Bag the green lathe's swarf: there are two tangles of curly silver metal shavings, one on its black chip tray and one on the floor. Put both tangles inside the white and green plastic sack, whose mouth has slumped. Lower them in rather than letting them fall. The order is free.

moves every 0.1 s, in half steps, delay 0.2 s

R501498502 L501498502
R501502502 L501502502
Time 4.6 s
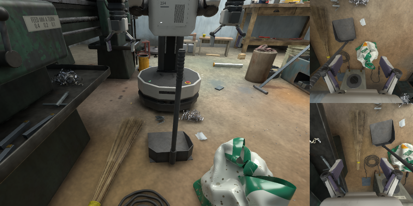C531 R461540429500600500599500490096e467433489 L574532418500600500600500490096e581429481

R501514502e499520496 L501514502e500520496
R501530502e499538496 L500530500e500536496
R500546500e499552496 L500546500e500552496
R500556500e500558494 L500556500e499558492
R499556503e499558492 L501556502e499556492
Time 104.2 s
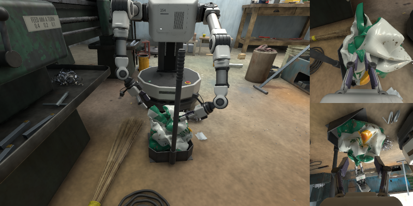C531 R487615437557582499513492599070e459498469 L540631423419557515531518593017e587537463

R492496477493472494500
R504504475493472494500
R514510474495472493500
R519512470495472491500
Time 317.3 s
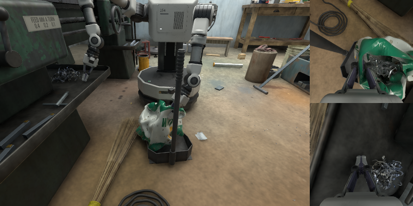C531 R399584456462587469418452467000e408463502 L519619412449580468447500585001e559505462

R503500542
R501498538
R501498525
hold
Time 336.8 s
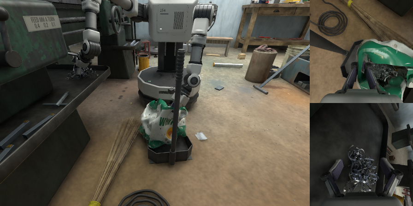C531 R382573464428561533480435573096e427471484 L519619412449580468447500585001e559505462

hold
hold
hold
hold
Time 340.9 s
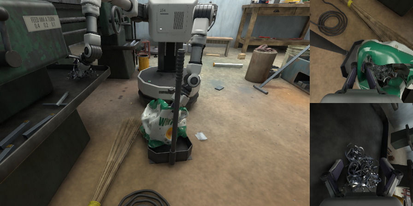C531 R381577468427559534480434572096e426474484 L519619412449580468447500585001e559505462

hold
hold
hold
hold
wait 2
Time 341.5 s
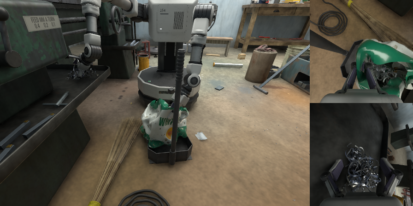C531 R381577468427559534480434572096e426474484 L519619412449580468447500585001e559505462

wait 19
R501496502500500500460
R501496502500500500460
R501498502500500500460
R503498501500500500490
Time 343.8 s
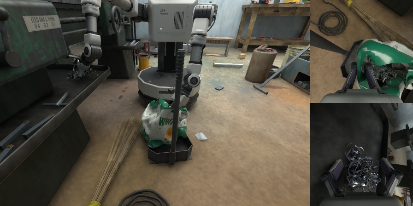C531 R381577468427559534480434572092e426474484 L519619412449580468447500585001e559505462

R502498499500500500490
R500498500498500501490
hold
R501498502
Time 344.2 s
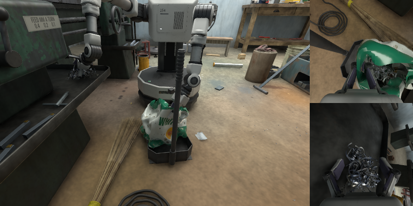C531 R381577468427559534480434572092e426474484 L519619412449580468447500585001e559505462

R501498502500500500500
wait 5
R503482501
R503466503
R511448507
R517438511
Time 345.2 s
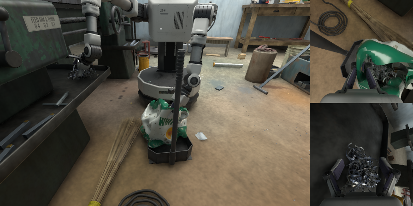C531 R382575468427559534480434573092e426471485 L519619412449580468447500585001e559505462

R519438512
R519446510
R511466507
hold
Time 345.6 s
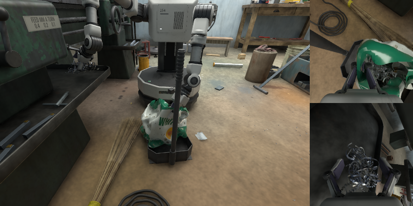C531 R384565470427560534480434573092e426462489 L519619412449580468447500585001e559505462

R501496502
hold
hold
hold
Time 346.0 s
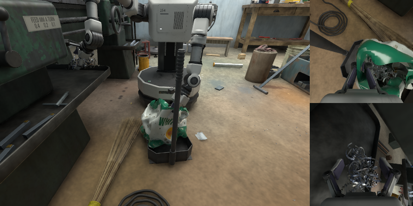C531 R385562470427559534480434572092e427461489 L519619412449580468447500585001e559505462

hold
hold
hold
hold
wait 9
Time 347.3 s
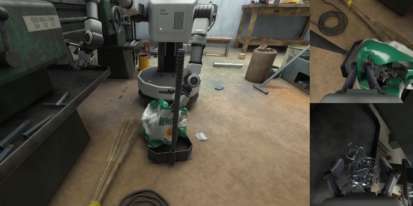C531 R385562470427559534480434572092e427461489 L519619412449580468447500585001e559505462

hold
hold
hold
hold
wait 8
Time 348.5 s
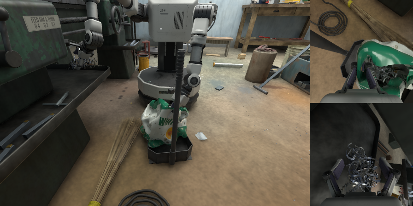C531 R385562470427559534480434572092e427461489 L519619412449580468447500585001e559505462

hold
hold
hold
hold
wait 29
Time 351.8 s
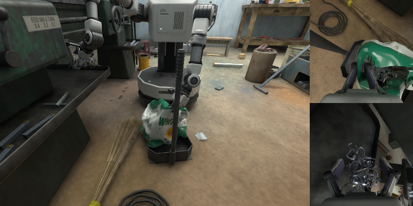C531 R385562470427559534480434572092e427461489 L519619412449580468447500585001e559505462

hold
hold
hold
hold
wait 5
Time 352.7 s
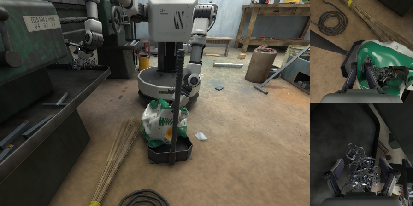C531 R385562470427559534480434572092e427461489 L519619412449580468447500585001e559505462

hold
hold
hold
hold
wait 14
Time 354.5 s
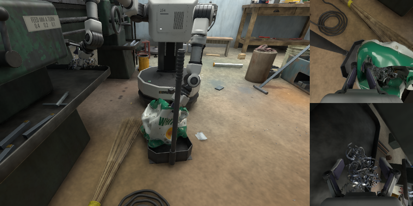C531 R385562470427559534480434572092e427461489 L519619412449580468447500585001e559505462

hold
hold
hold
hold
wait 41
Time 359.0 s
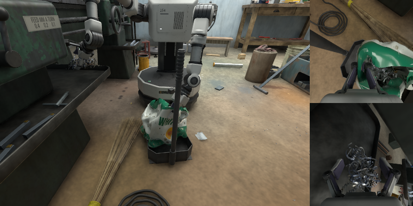C531 R385562470427559534480434572092e427461489 L519619412449580468447500585001e559505462

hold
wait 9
R515484501 L501498502499506503500
R530472502 L503496501499510503500
R547464500 L502496499499514503500
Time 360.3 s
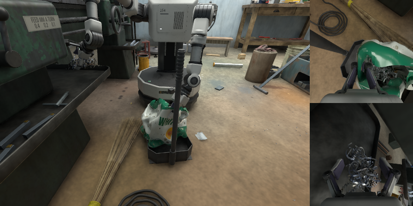C531 R387561470427559534480434572092e427460489 L519619412448579469449500586001e559505462

R553464500 L502496499499516503500
R563460498 L502498499499516503500
R575456496499500498500 L503498501500516504500
R587458493496498495500 L504496500500514504500
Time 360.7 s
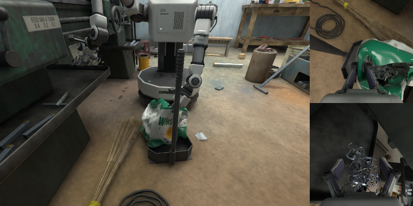C531 R397554470427559534480434572092e436453489 L520619411444578473457500590001e562506462

R595466491493498492500 L503496501500516504500
R603476485487496488500 L502496499499516503500
R611484482481492484500 L502496499499516503500
R614494479478490480500 L504496499499514503500
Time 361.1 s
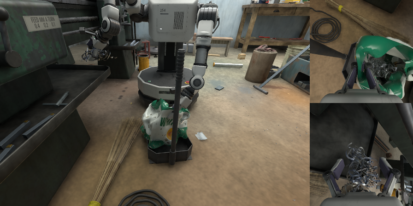C531 R413549468428563530476438575092e454445489 L520618411440577479466499594001e564508461

R613504477476488477500 L503496501499514503500
R604520474473488474500 L503498501497516503500
R592534472472488472500 L502498499498516505500
R578542473473488474500 L502496499500516504500
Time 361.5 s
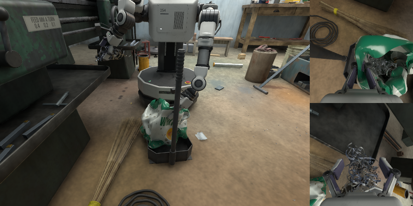C531 R436550463437577511462457582092e477439493 L520618411437576485477500597001e566510460

R566542476476488477500 L502496499499516503500
R551536481480490480500 L502496499499514503500
R536526489486492484500 L503496501499512503500
R521514494
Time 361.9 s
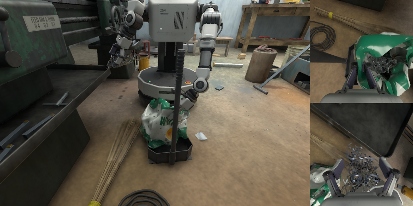C531 R447557459446584497452472583092e488441493 L521618410434575490486500599001e569513460

R509506497496498495500 L500498500498504501500
R502500499 L500498500
hold
hold
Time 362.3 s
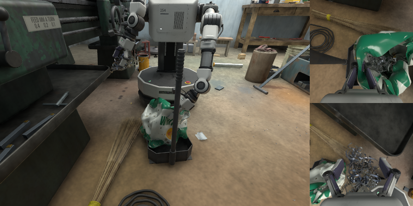C531 R449559457450586493449478583092e489441493 L521618410433574492489500599001e569514460

hold
hold
R499500503
hold
hold
